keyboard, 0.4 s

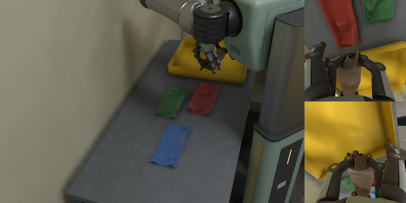R 308 862 1524, 0 100 0, 73 1 -68, 1, tips 0 -4 144, 23 77 145, 0 15 146, -23 87 142. L 199 862 1403, -1 100 0, -75 0 66, 0, tips 0 7 142, 23 -78 145, 0 -10 143, -23 -78 145. Base. Camera 998, -4 61 79, 100 7 0

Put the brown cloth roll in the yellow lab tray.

R> d21 f1 w44 q7 x1 L> d36 f2 w31 q6
